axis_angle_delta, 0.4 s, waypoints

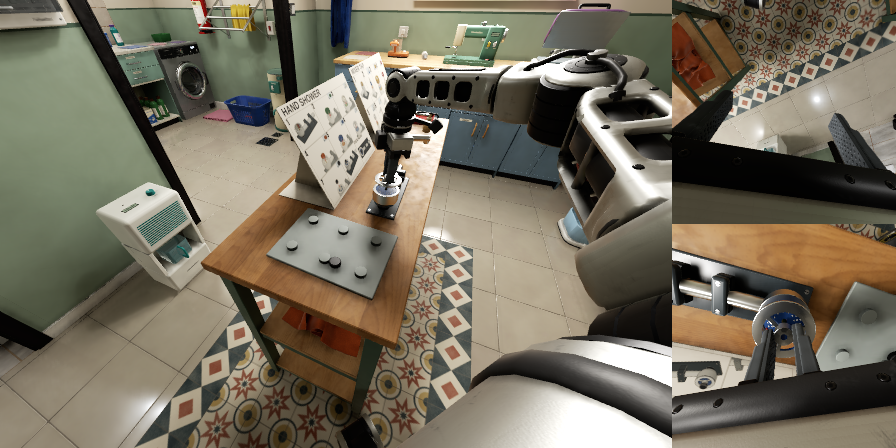R 542 -412 117, 0 1 -100, -92 38 0, 20. L 323 292 277, 0 0 -100, 0 100 0, 110. Base. Head -27 43. Camera 114 -38 452, 65 -33 -68, -45 -89 0

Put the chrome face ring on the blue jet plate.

right position: 0.0 0.0 -0.2; rotation: -0.85 -0.53 -0.01 0.3; gripper: 1.5
left position: 0.0 0.0 0.0
base: 0.0 0.0 0.0
